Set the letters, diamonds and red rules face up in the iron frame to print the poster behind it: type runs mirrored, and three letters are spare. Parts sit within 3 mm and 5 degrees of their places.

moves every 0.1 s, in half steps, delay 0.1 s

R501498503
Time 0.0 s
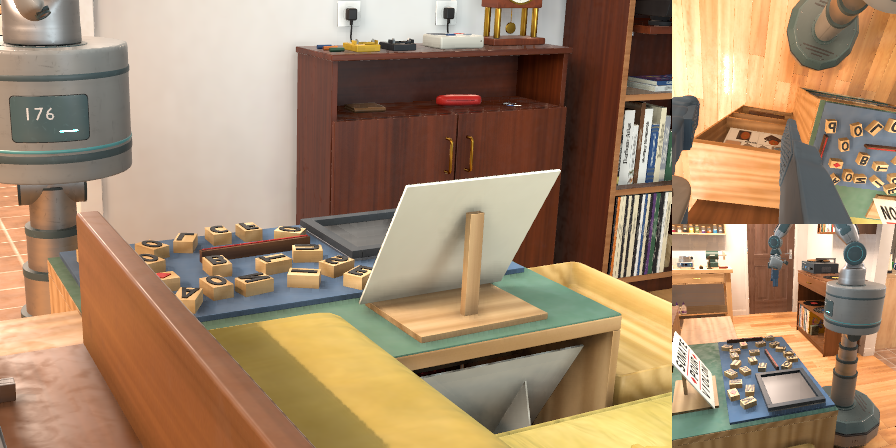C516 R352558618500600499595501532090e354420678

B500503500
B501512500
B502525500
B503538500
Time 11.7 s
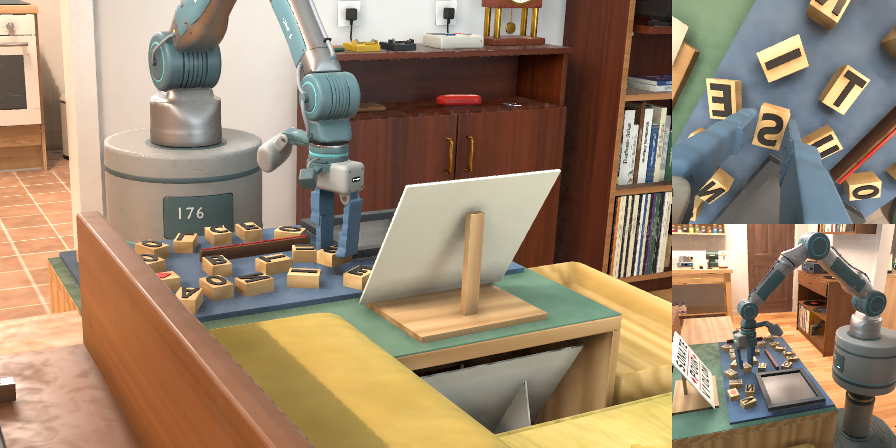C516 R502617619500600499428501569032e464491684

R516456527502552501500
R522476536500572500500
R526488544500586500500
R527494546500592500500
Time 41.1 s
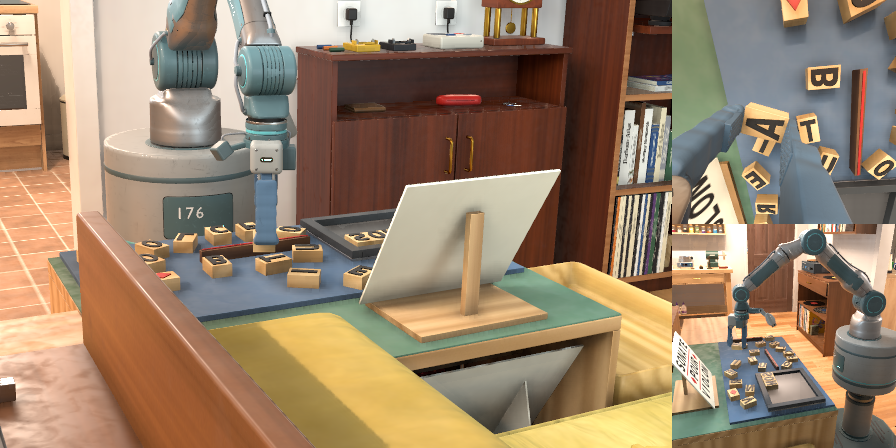C516 R481608607500600498491502600049e451490679

R609498607501480498500
R609498607501480498500
R607498606501480498500
R607498606503480499500
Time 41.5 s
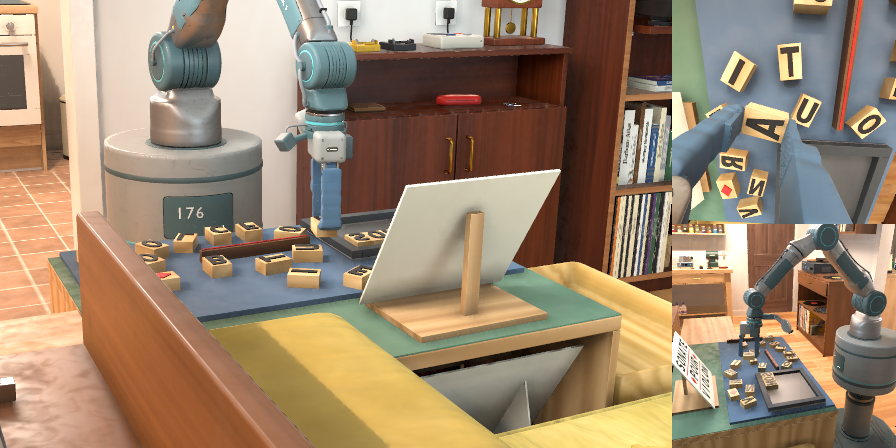C516 R503608628500600498477502597049e461485690

R606498605501480498500
R604498601501480498500
R598500595501482498500
R582508582503484499500
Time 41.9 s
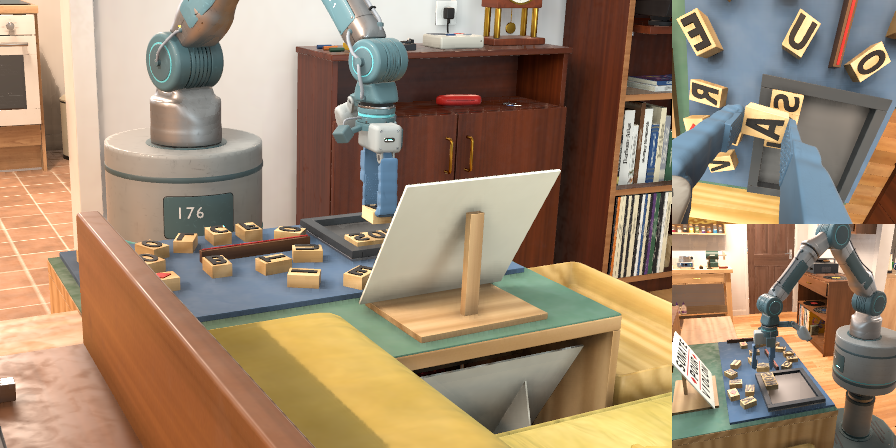C516 R524609648500600498464502593049e472483700

R565514564501488498500
R544516543502492497500
R527516527501494498500
R511512512
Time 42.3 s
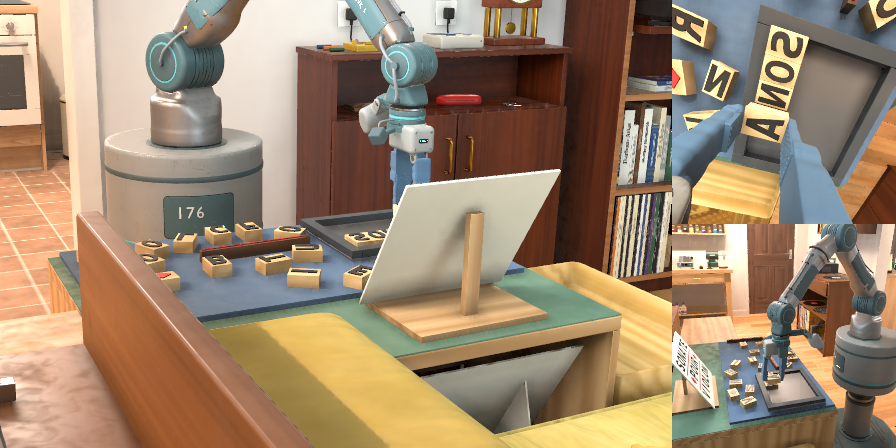C516 R537612660500600499457501590049e480485706

R504506505
hold
R497498501
hold
hold
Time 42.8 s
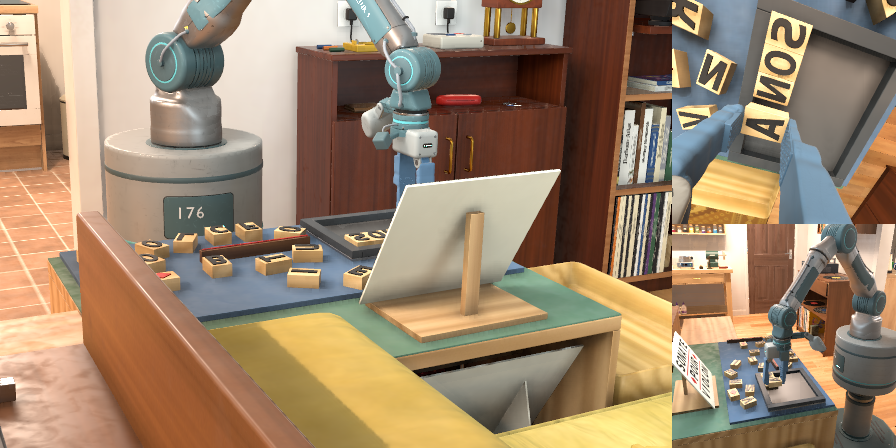C516 R538613661500600499456501590049e482486706

hold
hold
R496498499
hold
hold
R497496501
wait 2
R499506502
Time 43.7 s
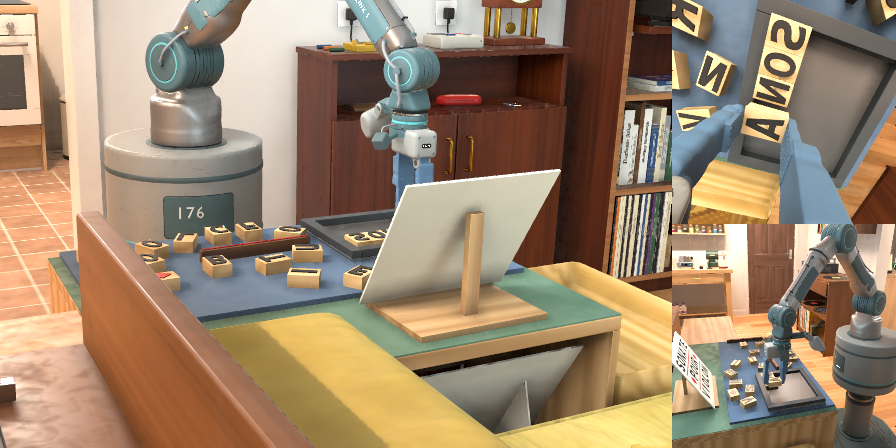C516 R537614661500600499456501590049e481486706

R501516503
R501528503501502498500
R497532501
R495530497
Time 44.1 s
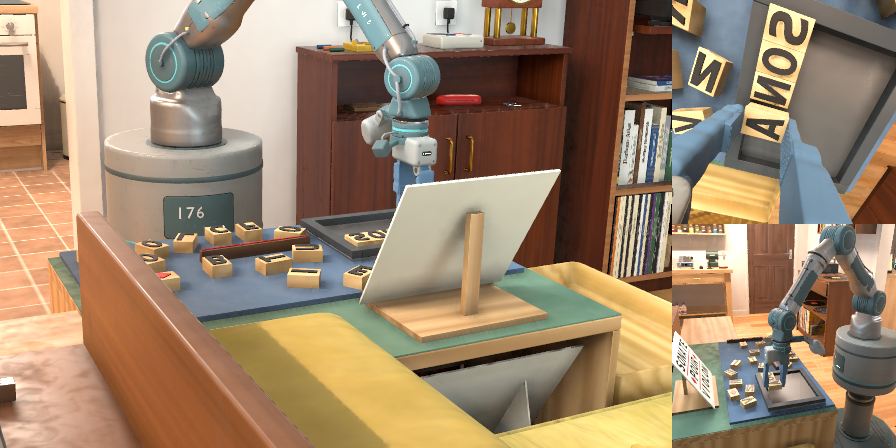C516 R538618661501600499456501590049e483488705

R494522494
R496512495
R498504499498500499510
R497498501497500501507
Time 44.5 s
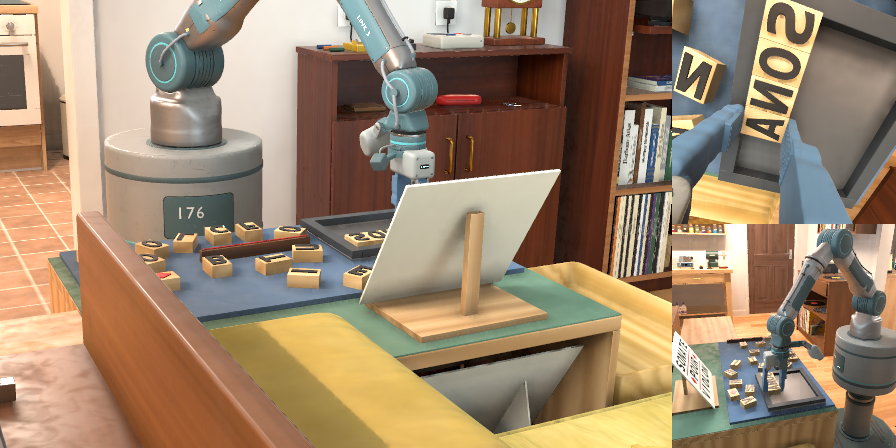C516 R537622660501600500456501590049e484491702

R498498503
R498496503500500500500
hold
hold
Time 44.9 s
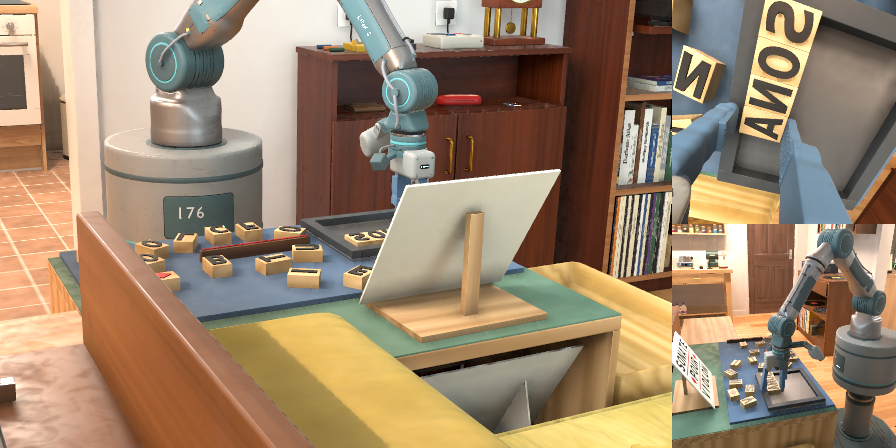C516 R537623660501600499456501590056e485491703

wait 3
R497478501
R496460499
R488448492500508500500
R473454482500520500500
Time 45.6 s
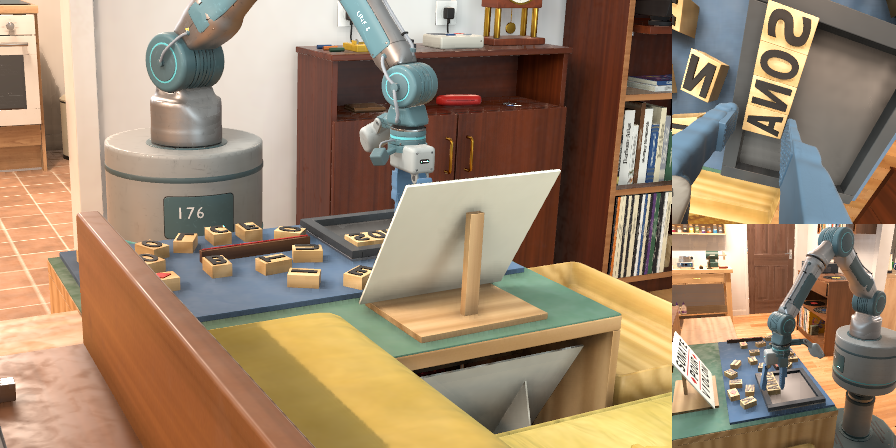C516 R537619660501600499456502590056e483488704

R450464460500540500500
R426476442500558500500
R407488427502574501500
R397494420500582500500
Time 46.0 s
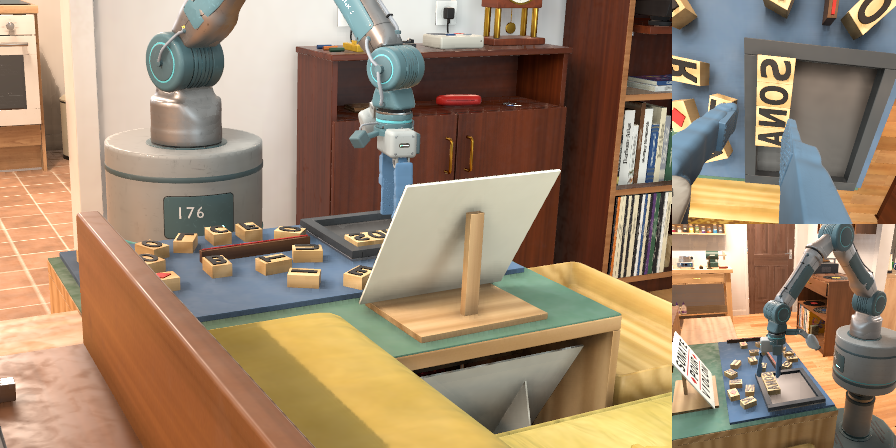C516 R528612653501600499480501598056e476484702

R392496417500586500500
R392496417500586500500
R395500419499582502500
R400502423499578502500
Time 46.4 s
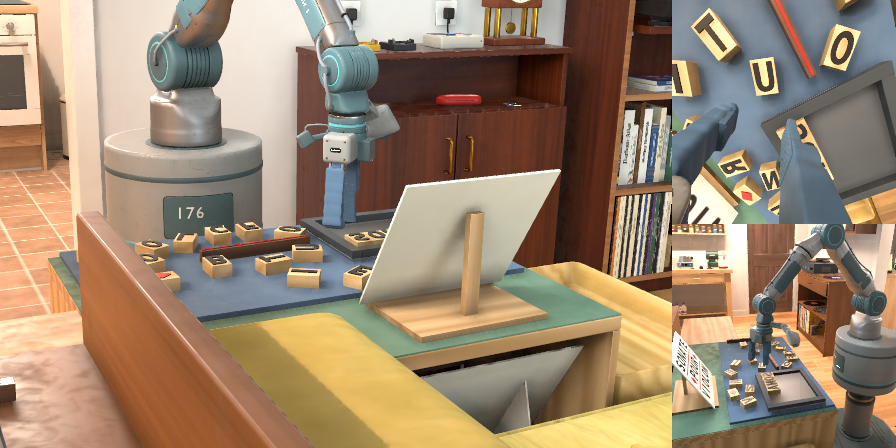C516 R507611637501600500539500592056e465483694

R417508434497566501500
R431514448497552501500
R455518466499534502500
R471514479499522502500
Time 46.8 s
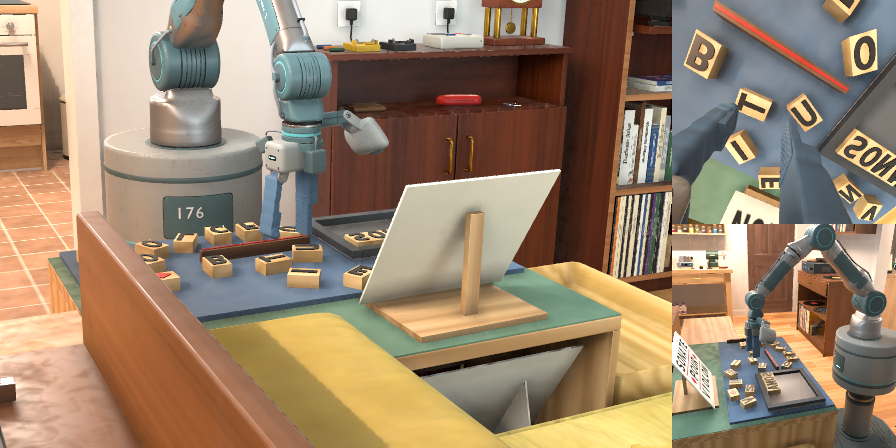C516 R490613623501600499577500564056e457486686

R487510491
R494506498
R499502502
hold
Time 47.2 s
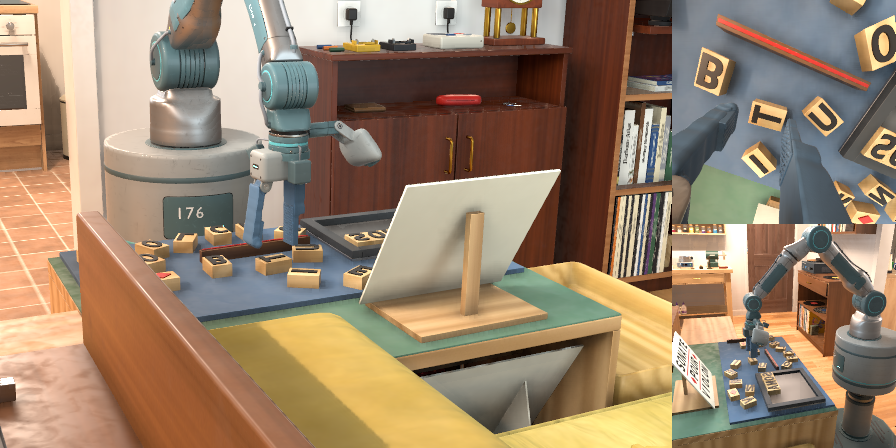C516 R486616620500600499583500556056e456487684

hold
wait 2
R501498503
hold
hold
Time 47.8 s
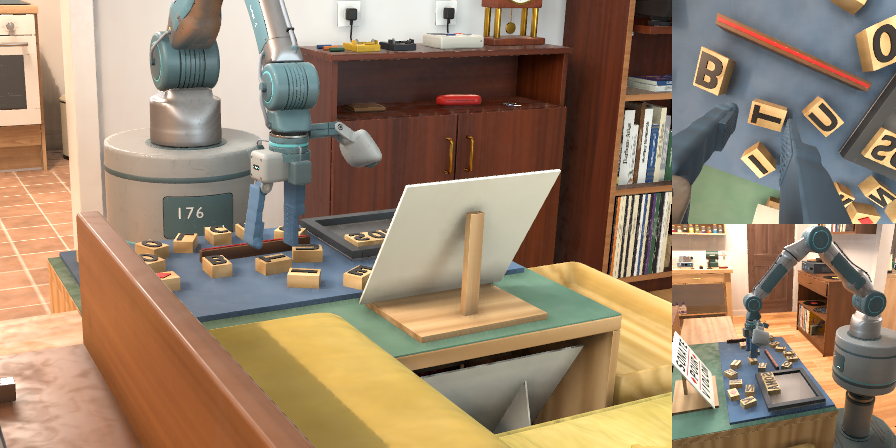C516 R486616620500600499583501556056e456488684

hold
R502510501
R503522502
R501532503
R497530501
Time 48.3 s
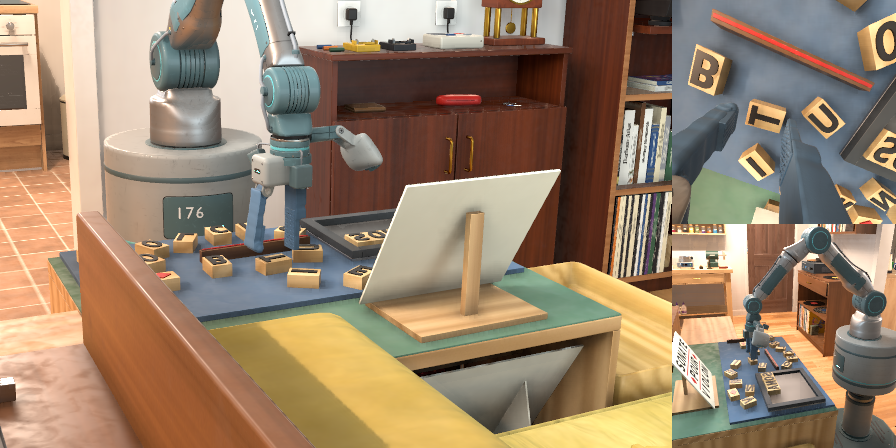C516 R487619620500600499583501556056e457489683

R494522501
R497512501
R499504502
hold
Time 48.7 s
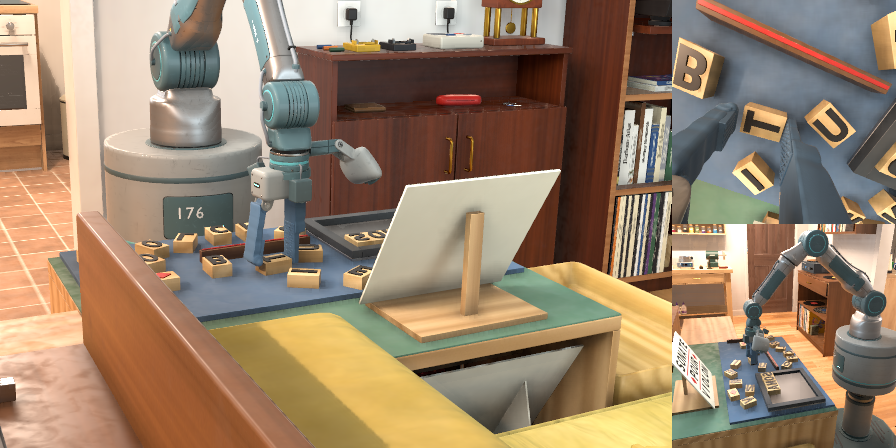C516 R486624620500600499583501556056e458491681

hold
R499498502500500500485
hold
hold
hold
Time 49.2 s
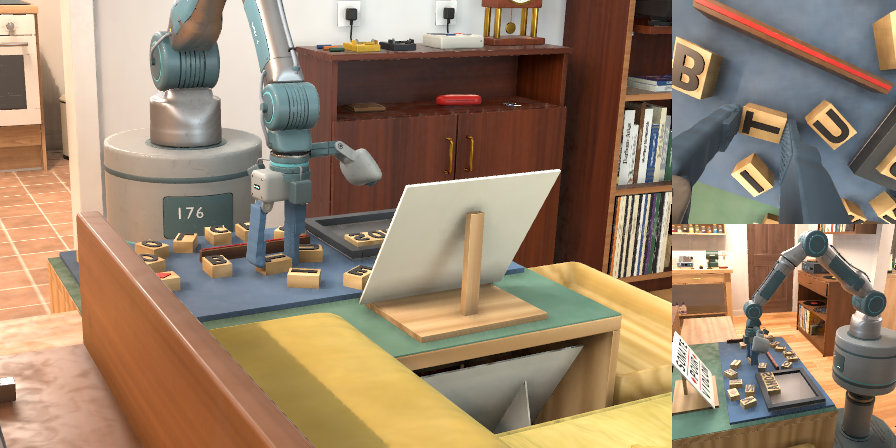C516 R486624620500600499583501556049e458492680

R499494502
R499474502
R502448501
R509430508498494499500
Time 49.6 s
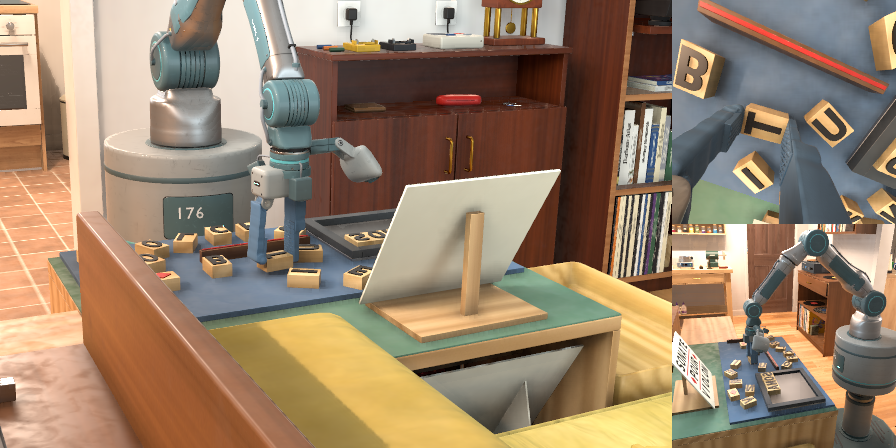C516 R486622620500600499583501556049e457491681

R523430520500484500500
R547446538500466500500
R569464552500452500500
R587482569500440500500
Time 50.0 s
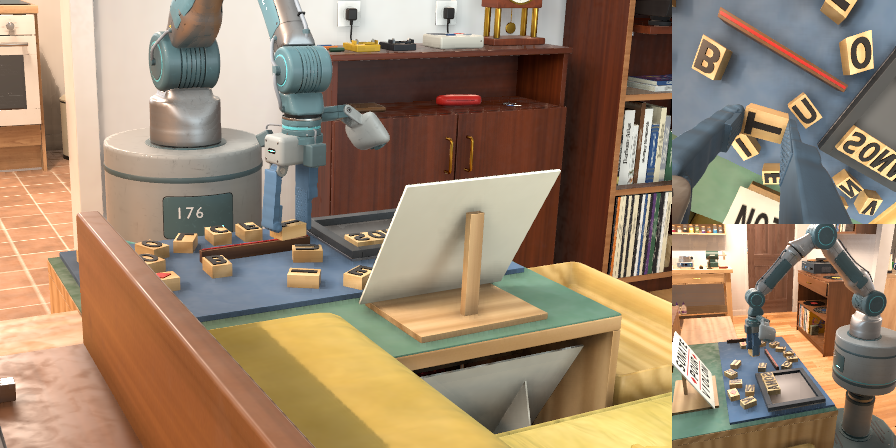C516 R493610625500600498572501569049e457484688

R596492577503432499500
R601498580503430499500
R599498579503430499500
R601498580501430498500
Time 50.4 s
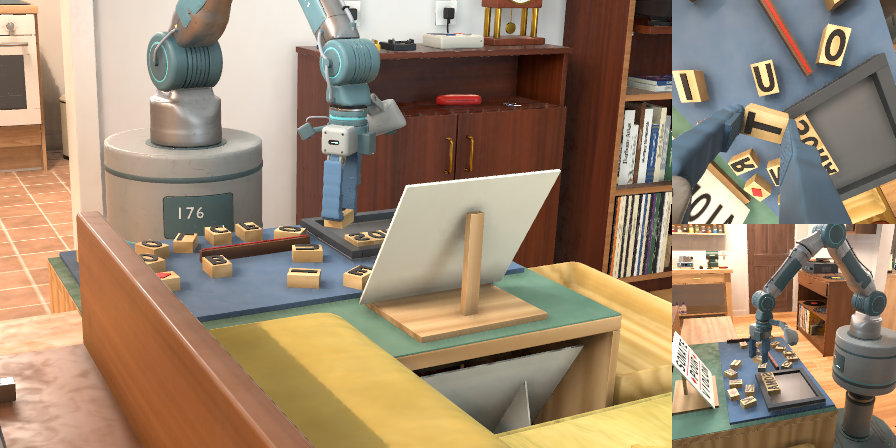C516 R513608640500600499533501594049e466482696

R599498579501430498500
R597500575501432498500
R590502571501436498500
R578508560501444498500
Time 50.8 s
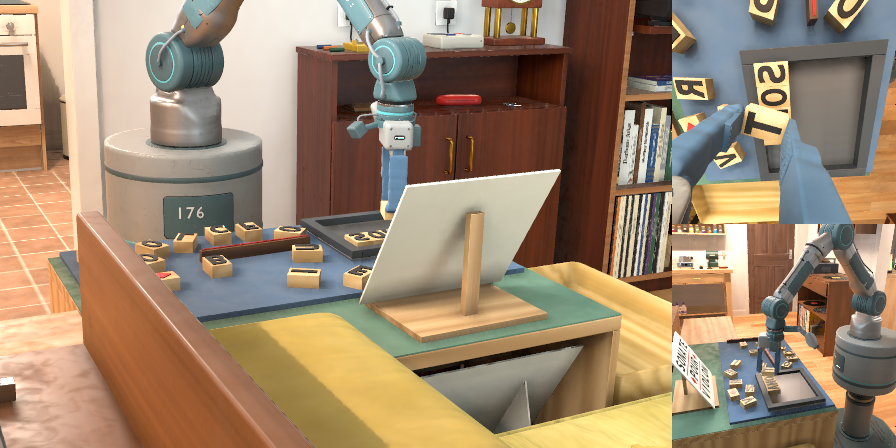C516 R533609655500600499485501599049e476483703

R560514551501456498500
R540516533501470498500
R525514521501482498500
R511510509
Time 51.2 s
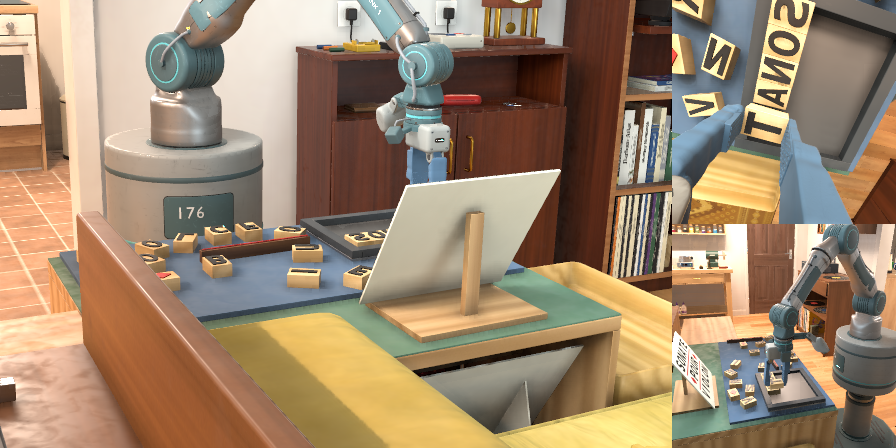C516 R544612664500600499458501591049e484487707

R502506504
hold
hold
hold
hold
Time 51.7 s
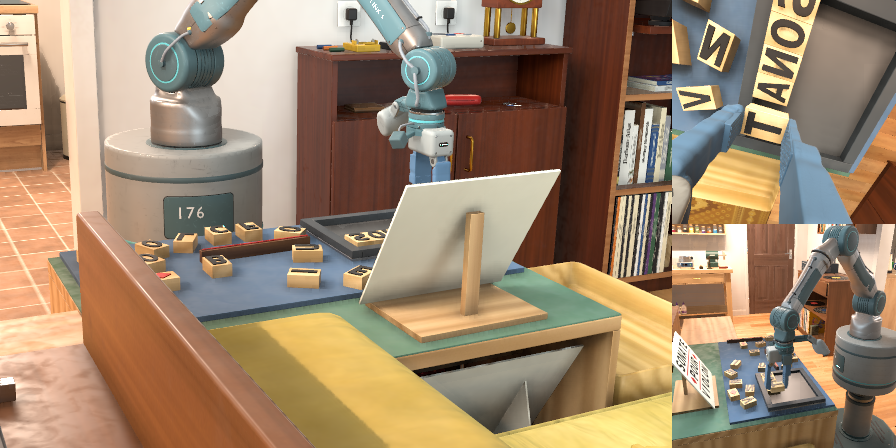C516 R545613665501600500456500590049e485488707

hold
R497496501
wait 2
R497508501
R496518499498498499500
R496530499
R497532501
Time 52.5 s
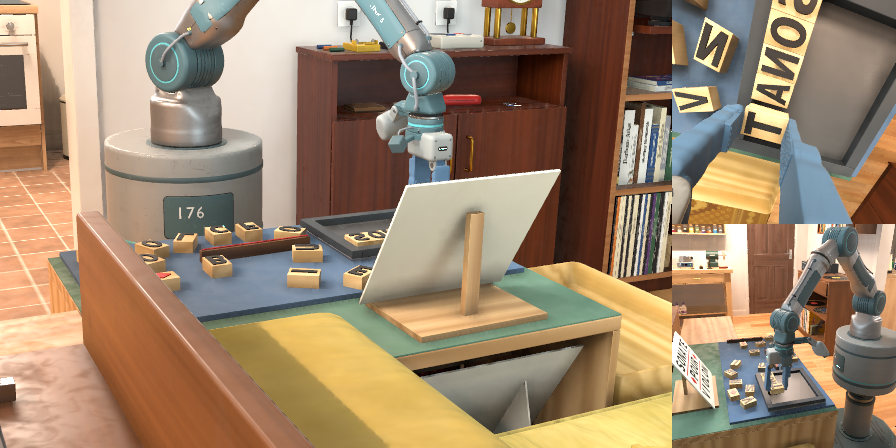C516 R545616665501600499455501589049e486489707

R497530498
R496522495
R496512495
R497504498500500500510
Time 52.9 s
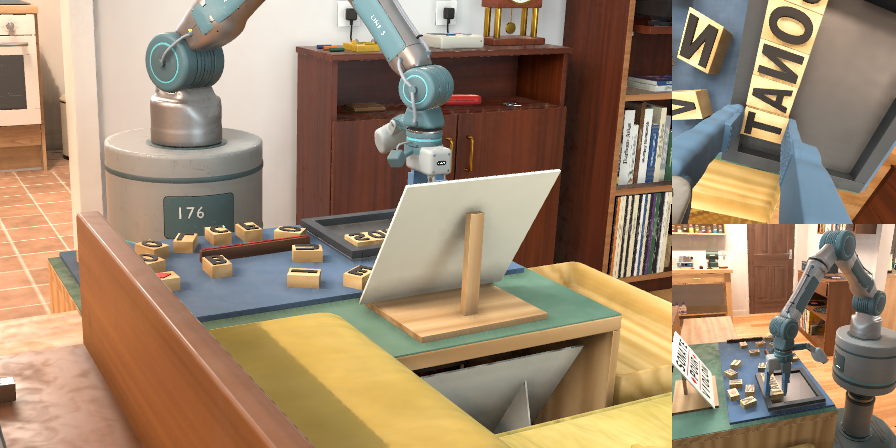C516 R545622664501600499455501589049e488492705

R497498501500500500507
R496498502
hold
hold
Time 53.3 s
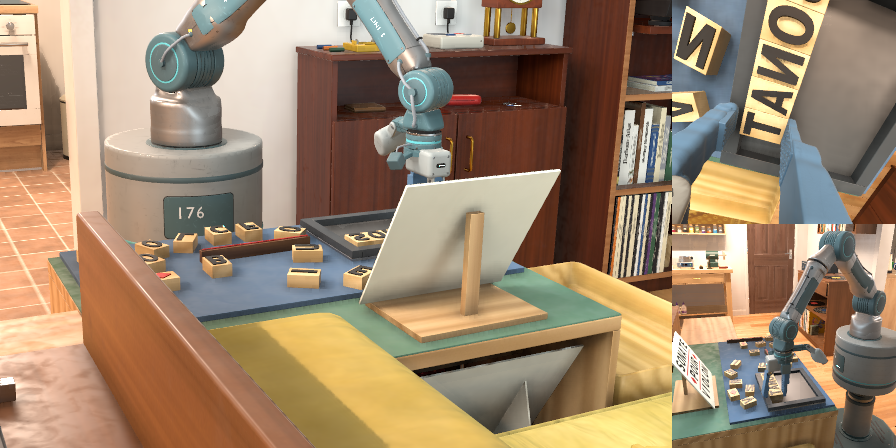C516 R545623664501600499455501589056e488493705

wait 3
R499478502
R497460501500502500500
R492448490500506500500
R484454473500514500500
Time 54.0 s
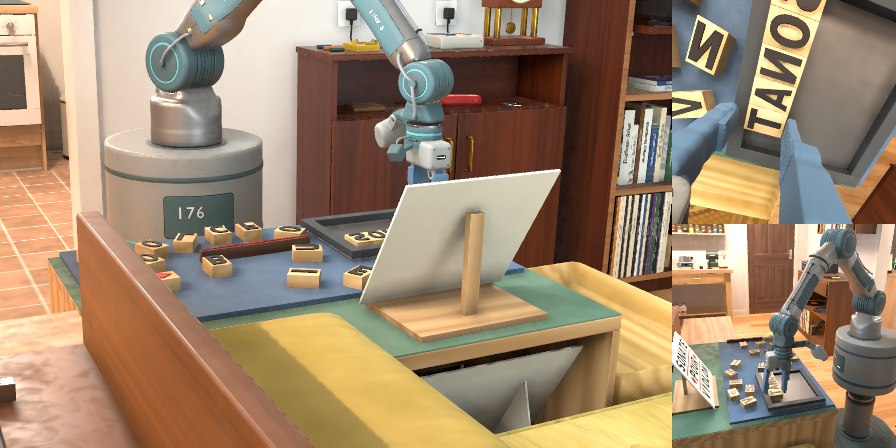C516 R544618664501600499456501590056e487491706

R474464445500528500500
R463476421500542500500
R455488401500552500500
R450494391500558500500
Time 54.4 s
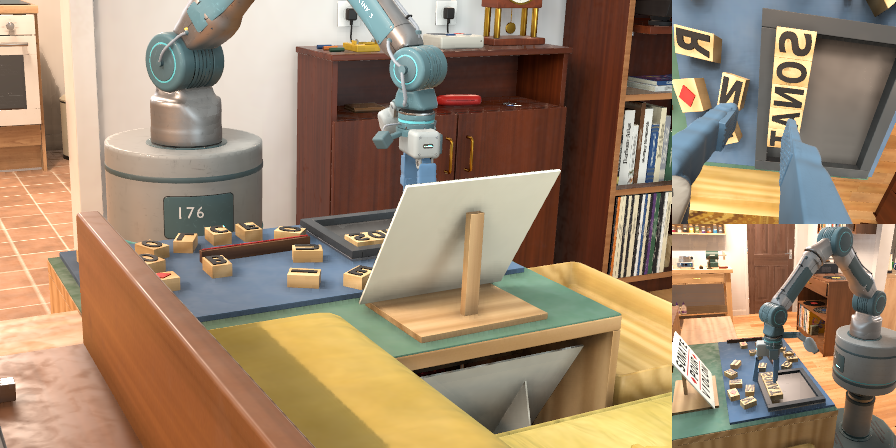C516 R539612651501600499477501597056e482489702

R446498386499560502500
R445498383497560501500
R447500387497558501500
R452502394498554499500
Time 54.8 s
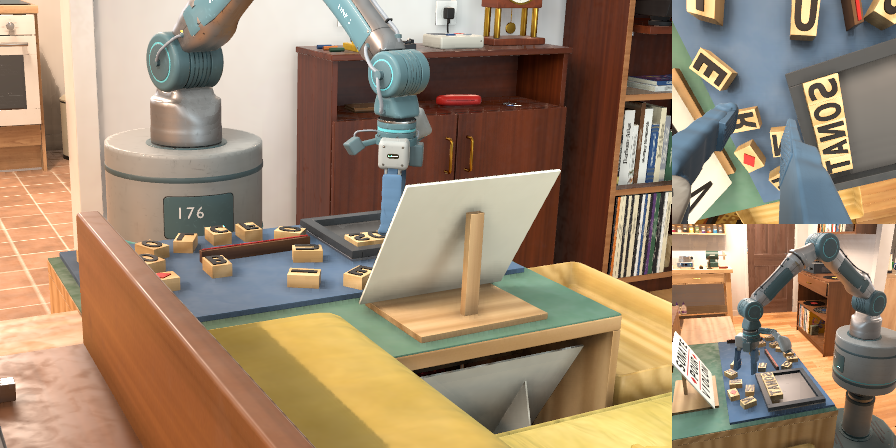C516 R528612628500600499519500598056e477494691

R458508411498546499500
R465514429498536499500
R476516453497524501500
R485514471497514501500
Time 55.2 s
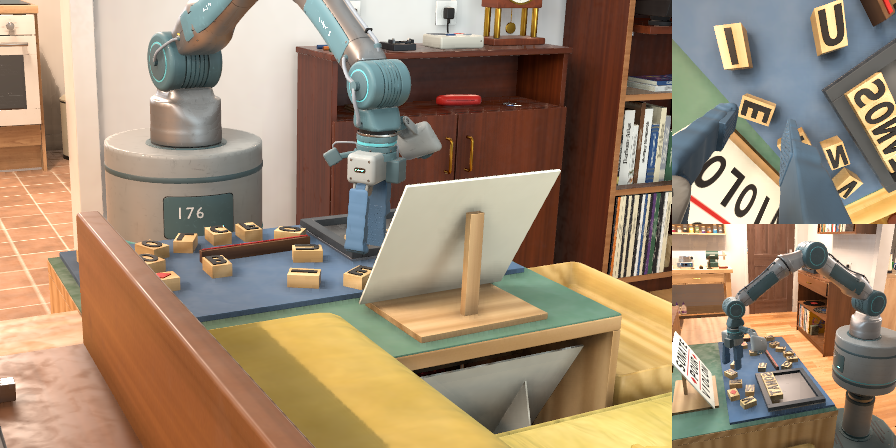C516 R520614611501600500548500588056e473502680

R493510488
R497506498500502500500
R499502502
hold
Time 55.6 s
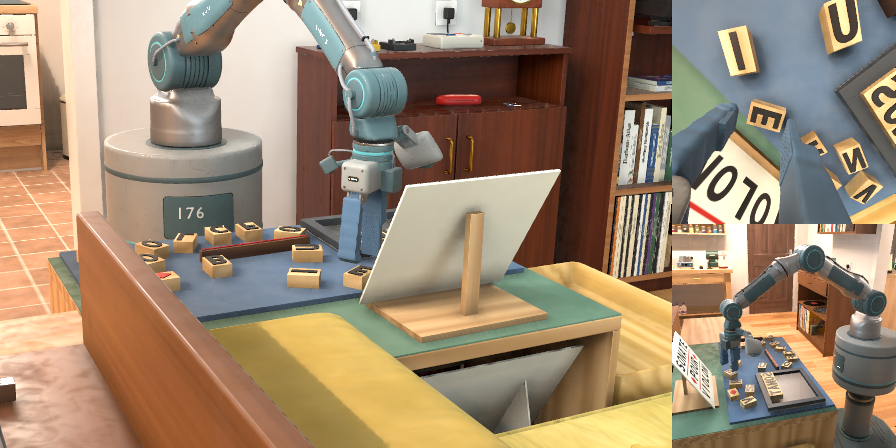C516 R519616608500600499552500586056e473505678

hold
hold
R499510502
R501522503
R499532502
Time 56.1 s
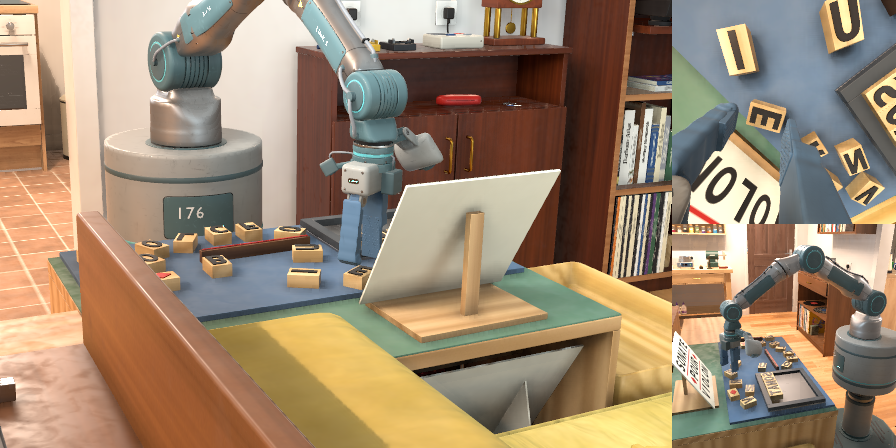C516 R519618608500600499551501586056e473506678

R498528499
R496522499
R496512499
R497504501
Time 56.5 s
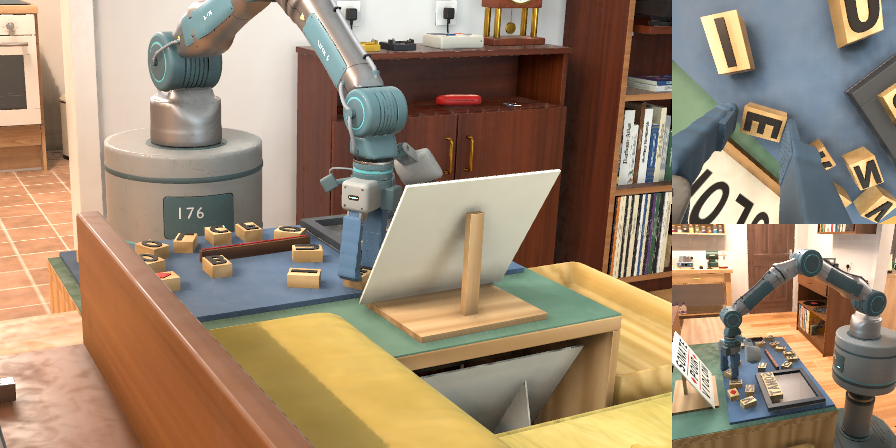C516 R519624608500600499551501586056e474509676

hold
R499498502
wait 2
R499496502498500499485
hold
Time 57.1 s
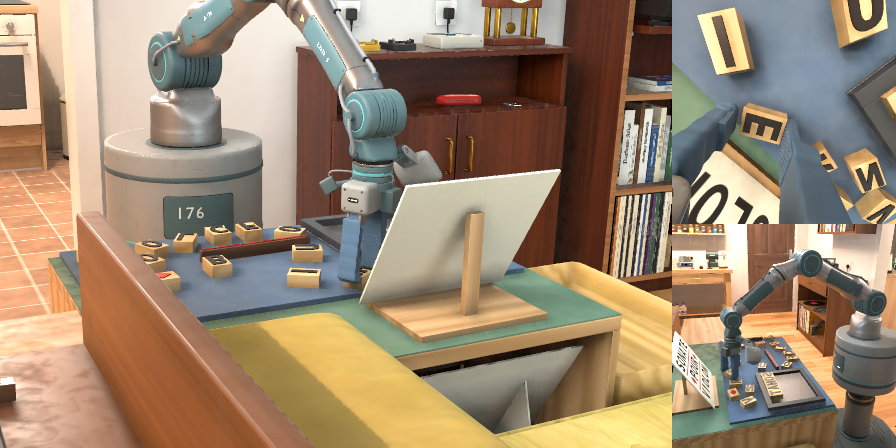C516 R519624608500600499551501586056e474510676

hold
R497498501
hold
hold
R497484501500500500490
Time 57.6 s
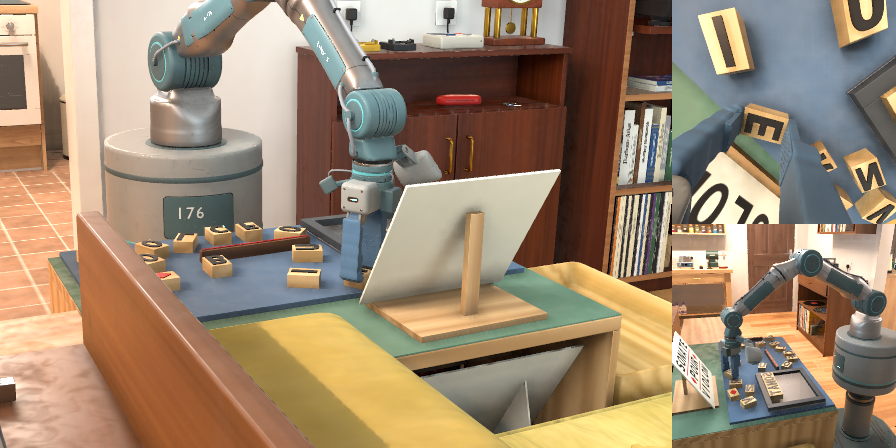C516 R519624608500600499551501586049e474509676

R497462501
R502438508500498500500
R509428523500492500500
R523436546500480500500
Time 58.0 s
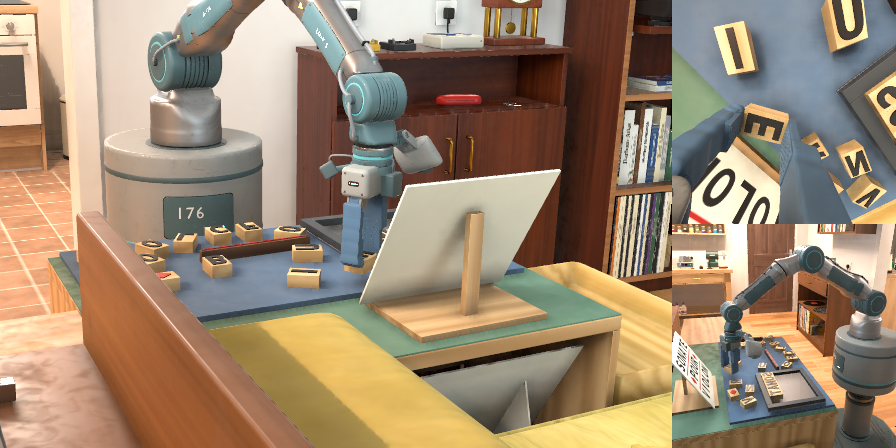C516 R520616609501600499551501586048e473506678

R538454573502466501500
R553474602502452501500
R561486619502444501500
R565494626500442500500
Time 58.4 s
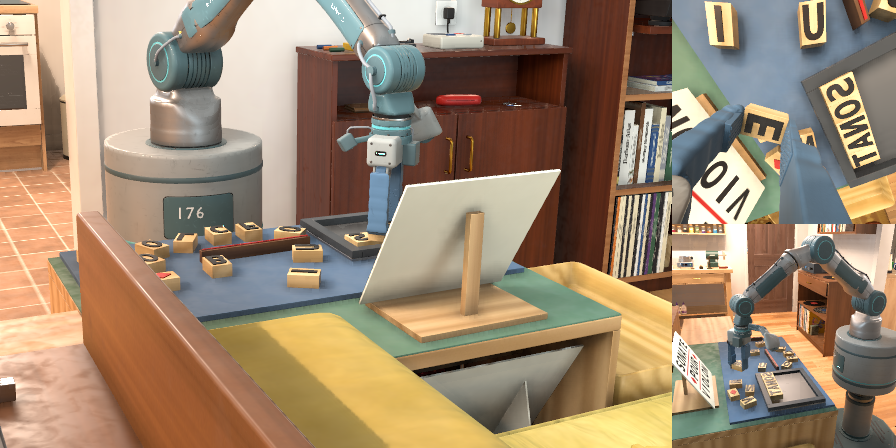C516 R529609625500600499526501597048e475497687

R567496628501440498500
R565498626501442498500
R562498621503444499500
R556504608503450499500
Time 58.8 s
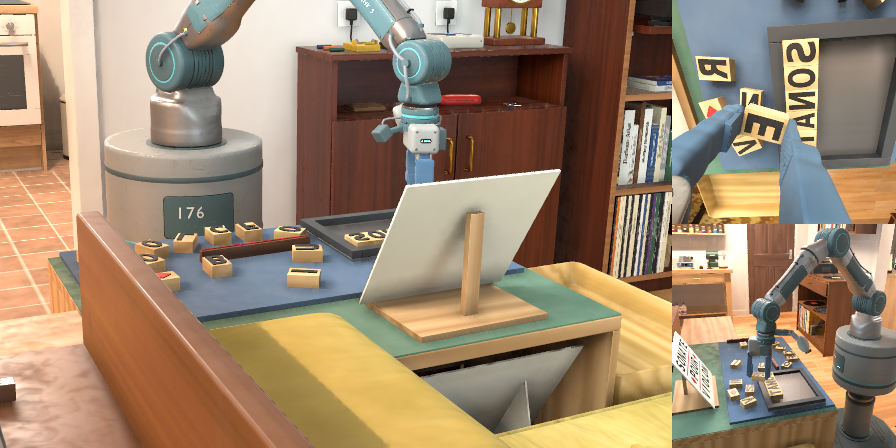C516 R542609650501600498485502599048e482490700

R546512590503458499500
R534516565501468498500
R521516545500480500500
R511512524500490500500
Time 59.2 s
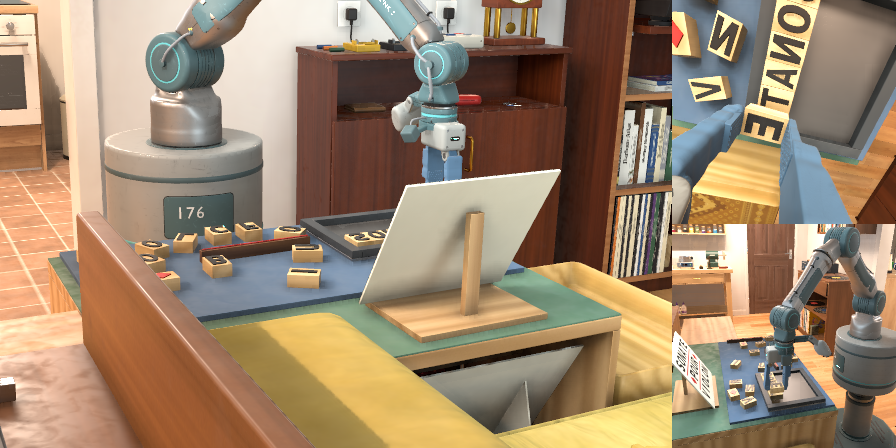C516 R552611667501600499458501591048e487489708

R503508509
R499502502
R497498501501500498500
hold
